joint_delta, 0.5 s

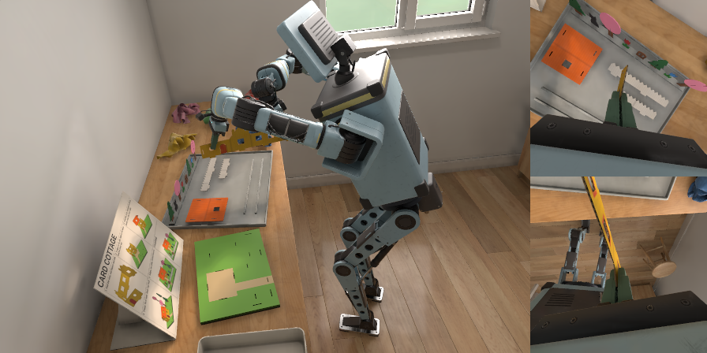R joints 128 20 -93 105 -61 101 -125, 370 -77 219, -32 -20 -93, 51 -86 1, 1. L joints 136 10 -116 72 -84 77 -86, 635 93 202, 29 19 -94, 57 -82 1, 2. Torso joints 417. Base. Camera -99 1397 1036, 30 -77 -57, -95 -30 -10

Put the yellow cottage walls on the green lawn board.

R499506500500510485551499 L520528483554517546683498 B500500500
